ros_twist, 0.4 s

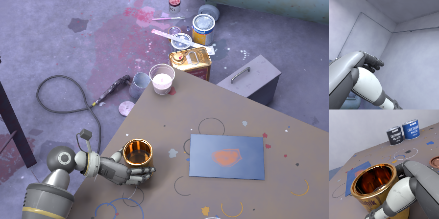R 524 -338 60, 84 -28 -47, -32 -95 0, 77, tips 13 -6 104, 17 87 105, 3 80 105, -10 79 102, -23 81 89. L 518 -112 657, 25 -95 -16, -92 -19 -35, 81, tips 13 10 103, 18 -89 104, 3 -89 105, -11 -90 102, -24 -88 86. Camera -14 -712 1323, 47 26 -84, 47 -88 -1

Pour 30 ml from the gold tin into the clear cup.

right_twist: {linear: {x: 0.000, y: 0.000, z: 0.011}, angular: {x: 0.00, y: 0.00, z: 0.00}}
right_gripper: {position: 0.054}
right_thumb: {thumb_x: 0.005, thumb_y: 0.122, thumb_z: -0.013}
right_index: {index_x: 0.000, index_y: -0.060, index_z: 0.010}
right_middle: {middle_x: 0.000, middle_y: -0.033, middle_z: -0.002}
right_ring: {ring_x: 0.000, ring_y: 0.000, ring_z: 0.000}
right_little: {little_x: 0.000, little_y: 0.000, little_z: 0.000}
left_twist: {linear: {x: 0.000, y: 0.000, z: 0.000}, angular: {x: 0.00, y: 0.00, z: 0.00}}
left_gripper: {position: 0.081}
left_thumb: {thumb_x: 0.000, thumb_y: 0.000, thumb_z: 0.000}
left_index: {index_x: 0.000, index_y: 0.000, index_z: 0.000}
left_middle: {middle_x: 0.000, middle_y: 0.000, middle_z: 0.000}
left_ring: {ring_x: 0.000, ring_y: 0.000, ring_z: 0.000}
left_little: {little_x: 0.000, little_y: 0.000, little_z: 0.000}
